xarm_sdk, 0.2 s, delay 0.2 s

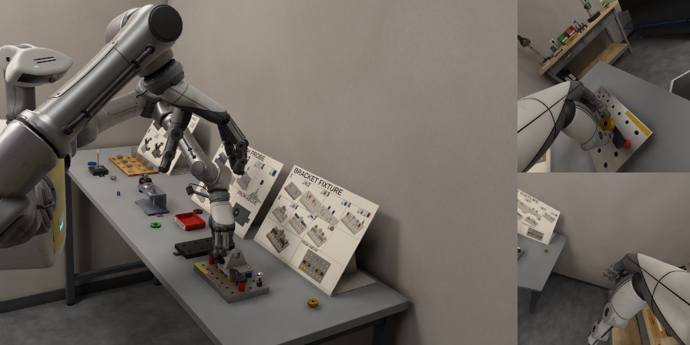R 400 -395 541, 0 0 -100, 100 0 0, 104, tips 9 -10 133, 25 112 135, 7 113 135, -11 113 131. L 550 206 77, 0 0 -100, -11 99 0, 21, tips 16 -32 134, 26 -70 135, 7 -69 135, -11 -45 61. Base. Camera 276 -1263 815, 24 92 -31, 97 -23 7
right.set_servo_cartesian([400.3, -394.6, 541.3, -179.8, -0.1, 90.0])
right.set_gripper_position(850)
right.move_thumb(8.8, -10.0, 133.1)
right.move_index(24.9, 112.3, 134.9)
right.move_middle(6.5, 112.7, 135.3)
right.move_ring(-11.4, 113.1, 131.3)
left.set_servo_cartesian([550.2, 206.2, 77.2, 179.8, 0.3, -173.9])
left.set_gripper_position(176)
left.move_thumb(15.5, -32.1, 133.8)
left.move_index(25.8, -70.3, 135.2)
left.move_middle(6.6, -69.3, 135.3)
left.move_ring(-10.6, -44.8, 61.4)
base.move(0.0, 0.0, 0.0)

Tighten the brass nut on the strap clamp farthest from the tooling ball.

right.set_servo_cartesian([399.9, -396.2, 540.8, -179.8, -0.1, 90.0])
left.set_servo_cartesian([548.9, 205.6, 76.6, 179.5, 0.0, -210.8])
left.set_gripper_position(53)
left.move_thumb(16.5, -48.0, 129.9)
left.move_index(24.4, -61.9, 133.2)
left.move_middle(6.5, -60.9, 132.3)
left.move_ring(-10.6, -46.8, 60.4)
base.move(0.1, -0.1, 0.0)
